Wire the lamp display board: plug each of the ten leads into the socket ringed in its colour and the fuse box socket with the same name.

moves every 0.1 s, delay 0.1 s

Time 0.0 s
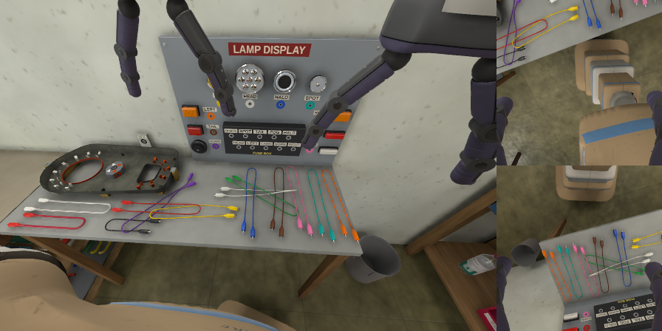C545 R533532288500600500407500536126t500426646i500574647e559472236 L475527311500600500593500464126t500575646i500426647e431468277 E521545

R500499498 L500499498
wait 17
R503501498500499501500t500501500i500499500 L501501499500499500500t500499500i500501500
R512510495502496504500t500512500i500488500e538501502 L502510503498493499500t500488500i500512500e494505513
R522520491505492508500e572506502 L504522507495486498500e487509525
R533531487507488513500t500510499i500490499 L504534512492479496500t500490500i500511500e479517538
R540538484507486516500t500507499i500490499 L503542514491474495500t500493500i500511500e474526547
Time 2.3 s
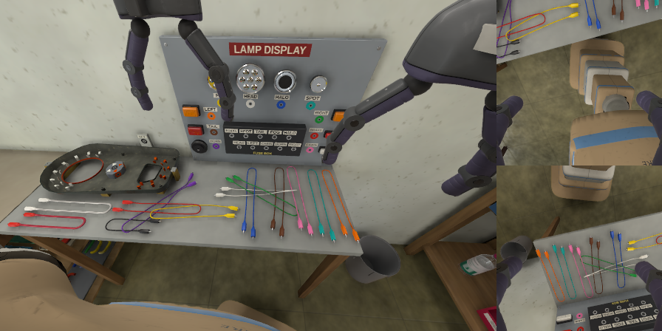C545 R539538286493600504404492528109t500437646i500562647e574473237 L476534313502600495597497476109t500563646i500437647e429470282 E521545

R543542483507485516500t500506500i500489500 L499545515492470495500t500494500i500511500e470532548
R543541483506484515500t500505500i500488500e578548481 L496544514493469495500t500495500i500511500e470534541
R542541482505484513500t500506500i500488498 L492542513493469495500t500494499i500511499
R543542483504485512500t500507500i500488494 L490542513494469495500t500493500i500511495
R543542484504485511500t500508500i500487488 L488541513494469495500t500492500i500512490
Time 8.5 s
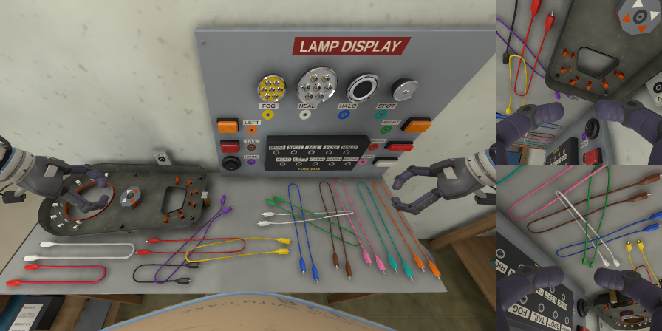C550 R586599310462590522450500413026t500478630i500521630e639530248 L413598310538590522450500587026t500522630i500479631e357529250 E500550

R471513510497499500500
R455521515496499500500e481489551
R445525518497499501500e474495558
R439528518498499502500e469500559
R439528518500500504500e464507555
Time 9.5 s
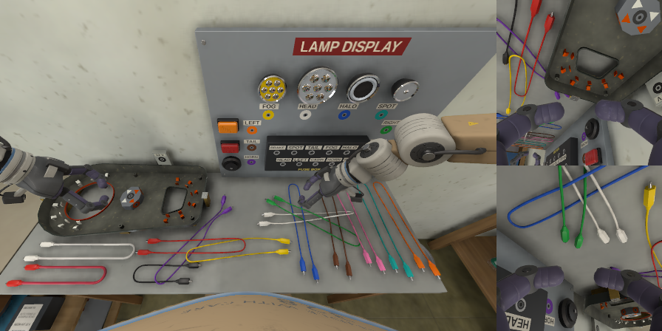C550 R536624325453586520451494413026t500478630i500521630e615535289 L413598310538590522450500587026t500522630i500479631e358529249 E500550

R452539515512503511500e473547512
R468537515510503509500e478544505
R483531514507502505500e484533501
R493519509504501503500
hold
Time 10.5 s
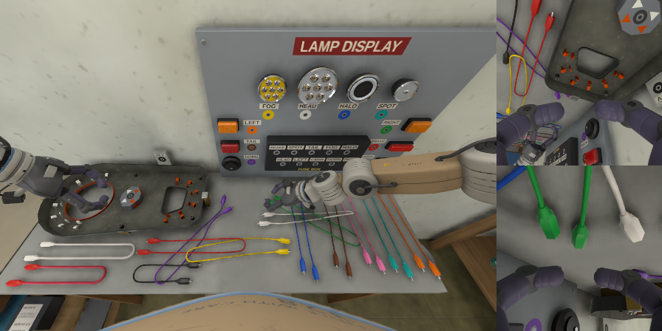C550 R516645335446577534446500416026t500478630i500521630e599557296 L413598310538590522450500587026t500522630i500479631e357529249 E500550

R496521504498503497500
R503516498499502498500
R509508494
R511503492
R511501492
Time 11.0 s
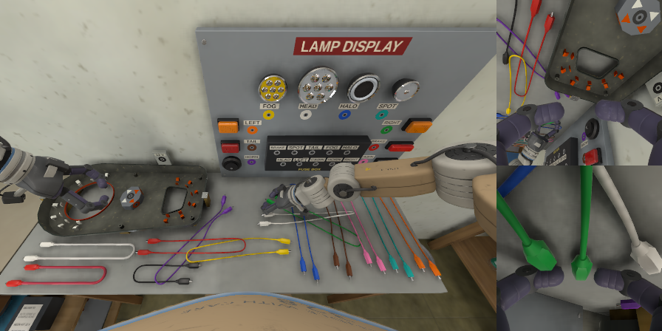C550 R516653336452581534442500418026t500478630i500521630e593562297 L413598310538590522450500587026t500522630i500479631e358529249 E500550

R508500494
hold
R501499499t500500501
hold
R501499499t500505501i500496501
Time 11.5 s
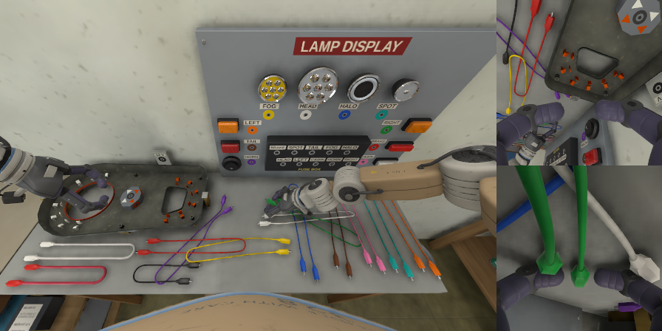C550 R519654334452581534442500418025t500479630i500520630e595562296 L413598310538590522450500587026t500522630i500479631e358529249 E500550

R501501498
R501502498t500504500i500495500
R501503498t500503500i500495500
Ri500495500
Rt500502500i500495500
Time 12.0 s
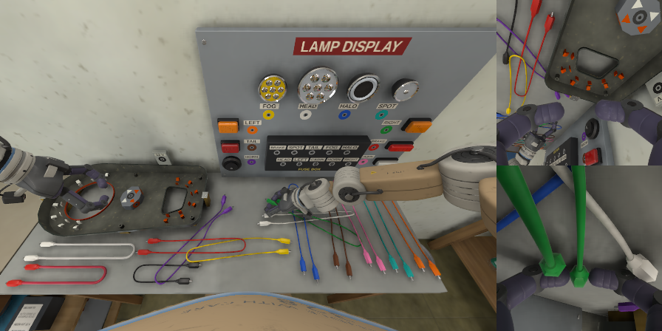C550 R519654334452580535442500418015t500484630i500515630e595562296 L413598310538590522450500587026t500522630i500479631e358529249 E500550

R502502498t500501499i500496498
Rt500508495i500485491
Rt500515490i500477483
Rt500516490i500475482
Rt500517490i500475483
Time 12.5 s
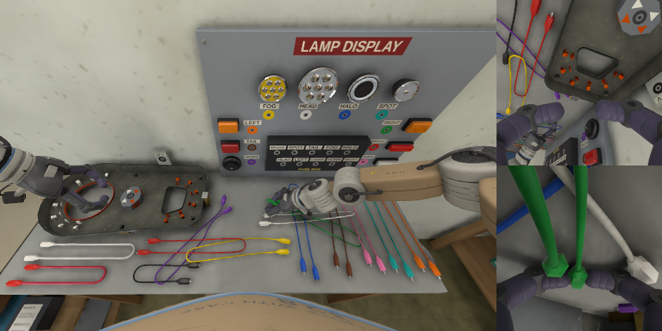C550 R519654334452580535442500418009t500486628i500512628e595563296 L413598310538590522450500587026t500522630i500479631e358529249 E500550

Ri500476484
hold
Ri500476484
hold
R501499497
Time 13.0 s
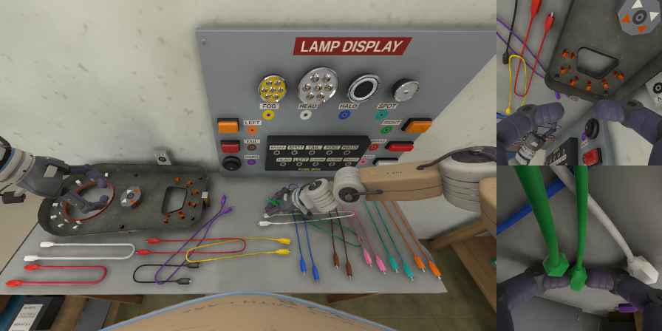C550 R519654334452580535442501418009t500486628i500511628e595563296 L413598310538590522450500587026t500522630i500479631e358529249 E500550

R503490492499500500500
R507478488497501500500e512483501
R517465489493503500500t500516490i500477485e519471501
R528460492489505500500t500513492i500481489e524464498
R536462498486507501500t500514491i500479487e526465494
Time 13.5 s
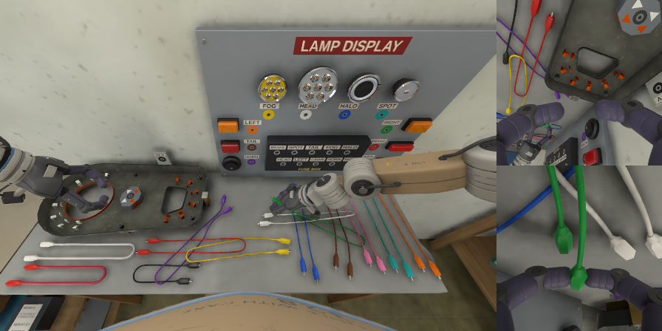C550 R523644330453583531440495420008t500486629i500511629e600556296 L413598310538590522450500587026t500522630i500479631e358529249 E500550

R542465502484509502500t500516489i500476484e526469490
R545469506484510503500t500517488i500475483e525475487
R546470508484510505500t500519488i500474482e525479484
R547473509485510507500e523483483
R546474509487511508500
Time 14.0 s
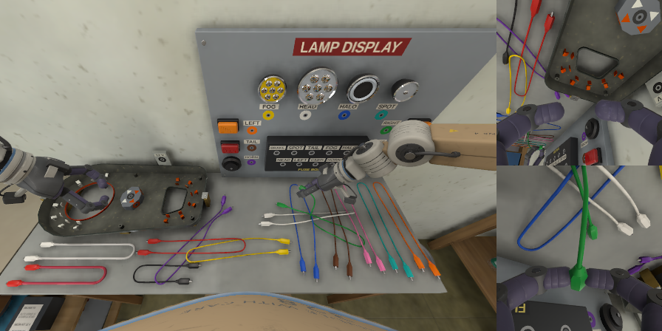C550 R544628332451586516429472435008t500487629i500511629e614542290 L413598310538590522450500587026t500522630i500479631e358529249 E500550

R546473510489512509500
R547474509489513510500t500516489i500476484
R548475509491514511500t500518487i500473481
R547475510493515511500
R545475509495516512500
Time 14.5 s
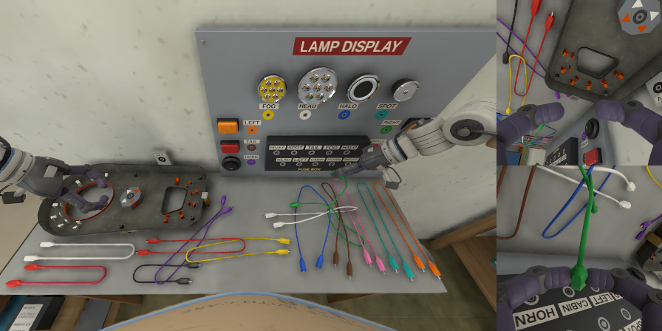C550 R568616337440579513424449459008t500487629i500511629e625537279 L413598310538590522450500587026t500522630i500479631e357529249 E500550

R544475509497518513500
R545474508499520513500
R546474509500521513500
R544473511503523513500
R539475514504524512500
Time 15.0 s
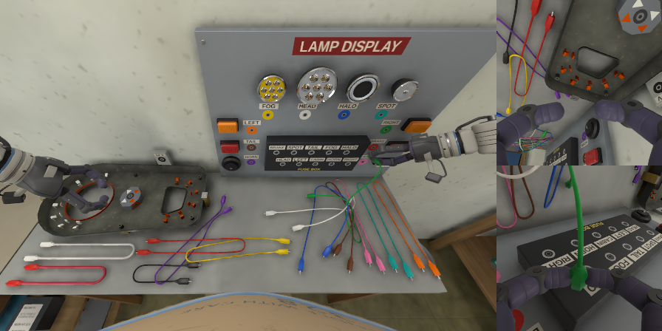C550 R591602343431564533429431487008t500487629i500511629e634538265 L413598310538590522450500587026t500522630i500479631e357529249 E500550

R528481517505520509500
R516489519504514506500
R506495514502507503500
R501497506501503501500
Rt500515489i500477486
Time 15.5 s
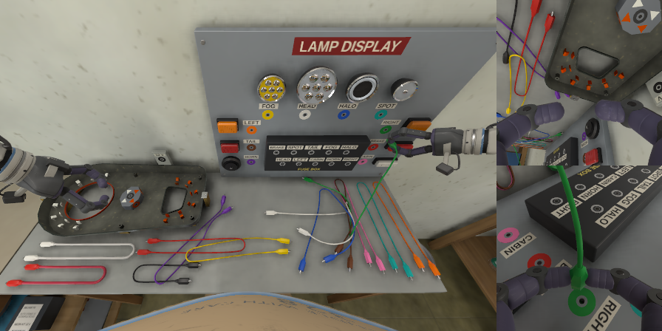C550 R602596352435554554436423500008t500487629i500511629e637540258 L413598310538590522450500587026t500522630i500479631e357529250 E500550

Rt500512493i500482491
Rt500508495i500487495
Ri500487494
R499499499t500509494
R498499499
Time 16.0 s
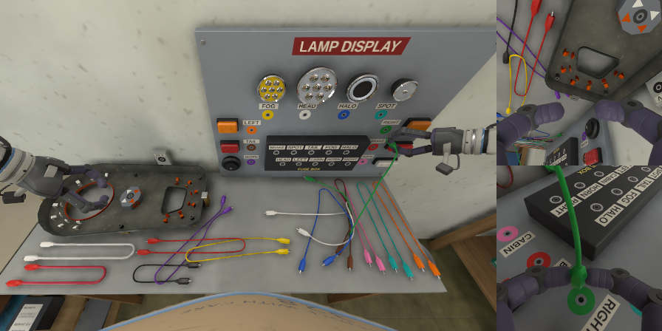C550 R601596352436554555436423500009t500486630i500512630e637540257 L413598310538590522450500587026t500522630i500479631e357529249 E500550

hold
hold
hold
R501495504502504500500
R502492510505507499500
R501492512505506499500
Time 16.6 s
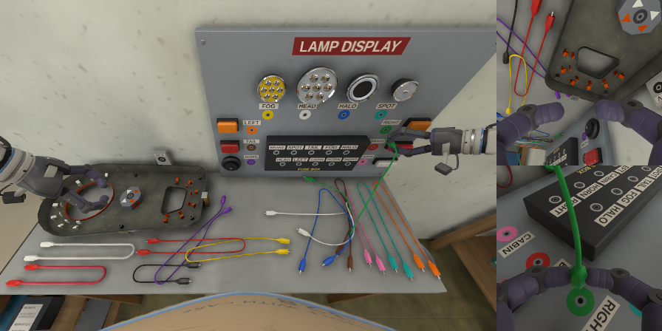C550 R601595352436553556436423500009t500486630i500512630e637540257 L413598310538590522450500587026t500522630i500479631e357529249 E500550

R501495510
R500497507501502500500
R500498506
R499498503
hold
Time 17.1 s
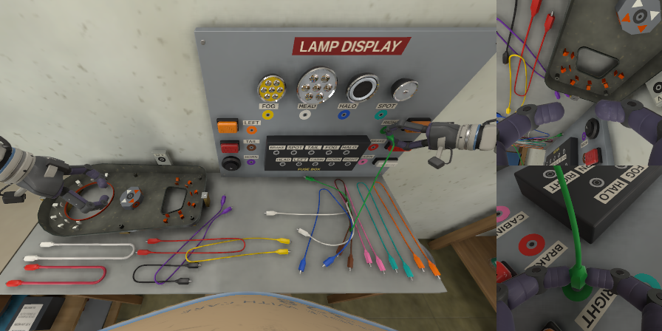C550 R602594358441551562435424501009t500486630i500512630e637541258 L413598310538590522450500587026t500522630i500479631e357529249 E500550

R500498501t500512492i500485492
Rt500513491i500482490
R499498502t500515490i500479488
R499498503t500517488i500477485
R500498505t500518487i500475483
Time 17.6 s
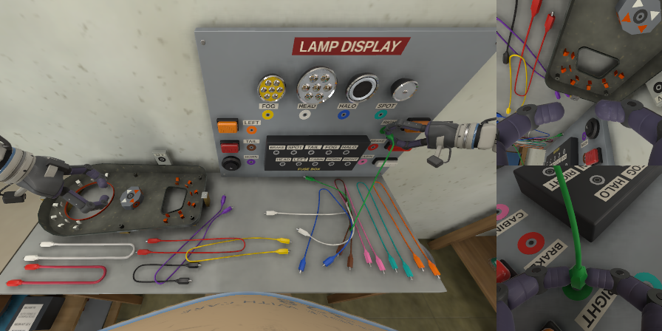C550 R602594359441551562435424501009t500486630i500511630e636541259 L413598311538590522450500587026t500522630i500479631e357529250 E500550

R500497507t500519486i500474482e497496509
R500497509
R500496511
R500496513
R500496512
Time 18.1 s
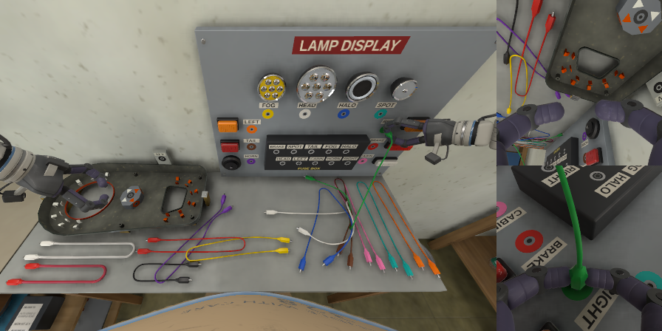C550 R602593361441551562435424501008t500486629i500511629e635540263 L413597311538590522450500587026t500522630i500479631e357529251 E500550

R500495511t500518488i500473481
hold
hold
R500496506
R500497501500500500500
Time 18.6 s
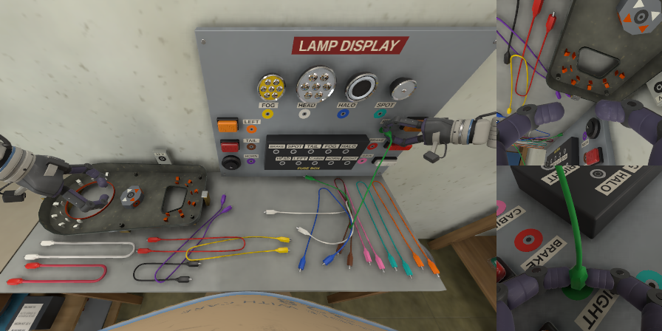C549 R602593362441551562435424502008t500486629i500511629e635540264 L413597311538590522450500587026t500522630i500479631e357529251 E500550

R500498498
R499499496
hold
hold
hold
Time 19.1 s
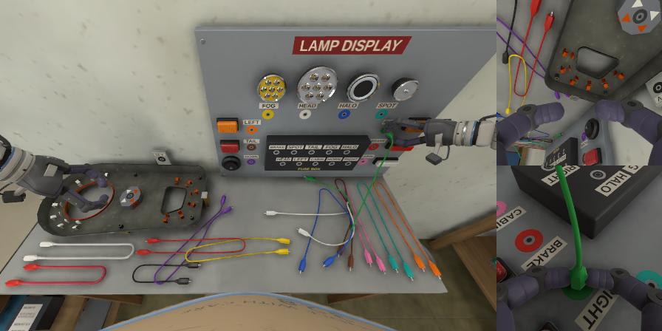C550 R602593360441551562436424502008t500486629i500511629e636540260 L413598310538590522450500587026t500522630i500479631e357529250 E500550

hold
R499499498t500514491i500479486
R499499499t500505497i500492496
Rt500499500i500501500
Rt500497500i500503500
R499499499t500495500i500504500
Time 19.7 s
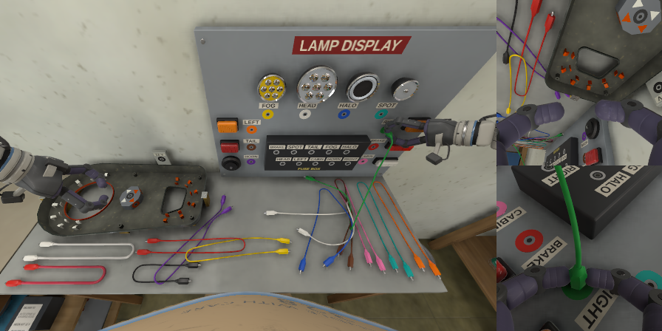C550 R602593360440551562436424502011t500485630i500513630e636540261 L413598310538590522450500587026t500522630i500479631e357529249 E500550

R500498498t500495500i500506501
R504495495t500497500
R508490490t500500501i500503501
R509485484500496499500t500501500
R505481479499491498500t500498500i500503500
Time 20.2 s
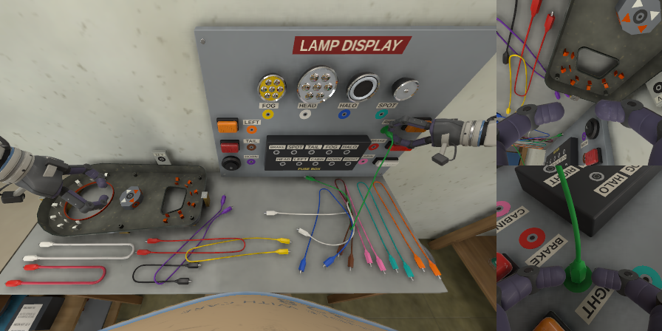C550 R604591358440552561435424502022t500480630i500518631e637539258 L413598310538590522450500587026t500522630i500479631e357529249 E500550

R492479473498480495500t500498500
R478481470498471493500i500502500
R465487470500467490500
R457495472501467489500
R452505474503468488500
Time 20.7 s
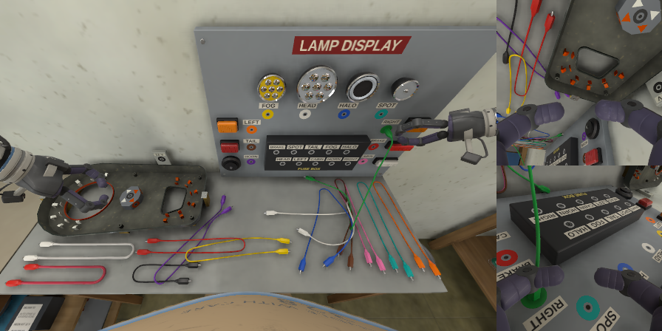C550 R595584344428560533431432474026t500479630i500521631e635533261 L413598310538590522450500587026t500522630i500479631e357529249 E500550

R450512476505470488500
R447518476508471488500
R448522478509473490500e486495521
R448526480510475491500
R449529482512477492500
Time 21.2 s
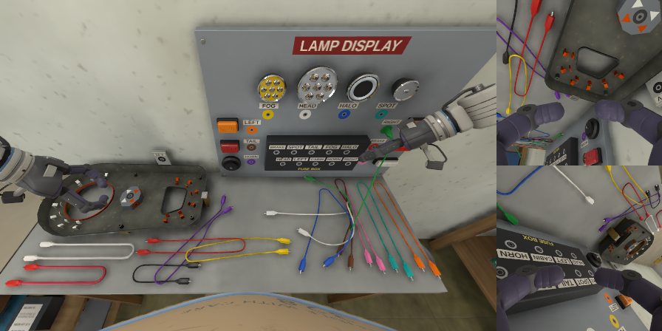C550 R569594332432573505443451434026t500479630i500521631e630528272 L413598310538590522450500587026t500522630i500479631e357529249 E500550

R450533483513479494500
R449535483513479495500
R451537485514481497500
R452538487514482498500e476516527
R453542488514483499500e471520526
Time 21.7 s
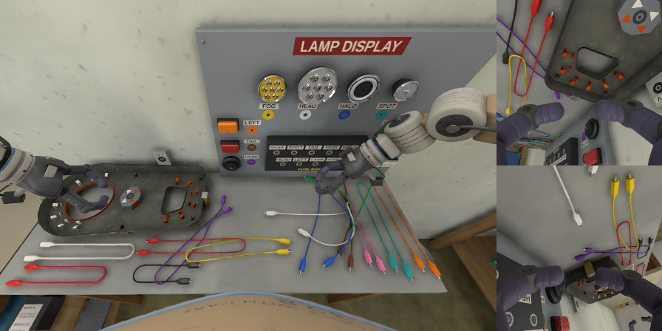C550 R543612324439579498469474409026t500479630i500521631e621533283 L413598310538590522450500587026t500522630i500479631e357529249 E500550

R454543490514484500500e469524524
R456547493514486502500
R460548497513487503500
R471543501510491502500
R482534505507495502500
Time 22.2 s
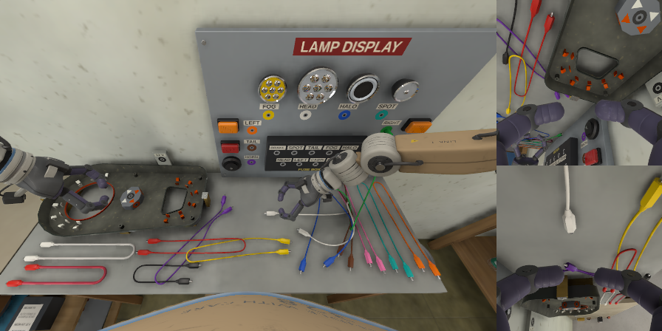C550 R521636320438578499495495400026t500479630i500521631e605547295 L413598310538590522450500587026t500522630i500479631e358529249 E500550

R492519505504498501500
R499506502
hold
hold
hold
